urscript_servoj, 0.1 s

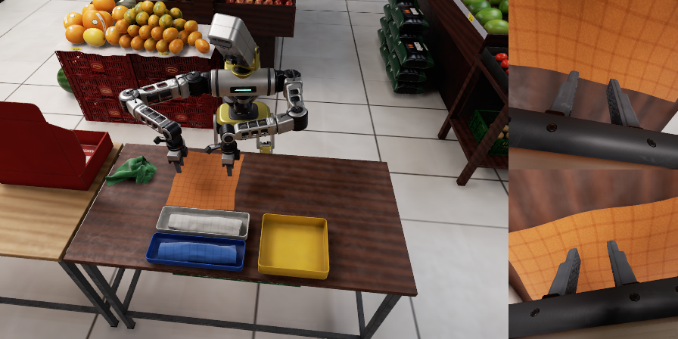R joints 88 70 -89 119 -91 89 -33, 374 -291 71, -1 0 -100, -99 14 1, 36. L joints 93 2 -95 85 -87 85 -15, 403 -67 72, 0 1 -100, -99 13 0, 37. Torso joints 337. Base. Camera 1448 -10 1159, -69 3 -72, 4 100 0
servoj([1.5298, 1.2222, -1.5615, 2.0732, -1.5902, 1.5534, -0.5842]) # right
rq_move(172) # right
servoj([1.6213, 0.0387, -1.6638, 1.4879, -1.5115, 1.4907, -0.2576]) # left
rq_move(169) # left
set_torso([0.337])
set_base([0.000, 0.000, 0.0000])

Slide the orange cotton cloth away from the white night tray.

servoj([1.4609, 1.2248, -1.5923, 2.0729, -1.6583, 1.4790, -0.5833]) # right
servoj([1.5698, 0.0322, -1.7061, 1.4819, -1.5591, 1.4404, -0.2526]) # left
set_base([0.000, 0.000, 0.0001])
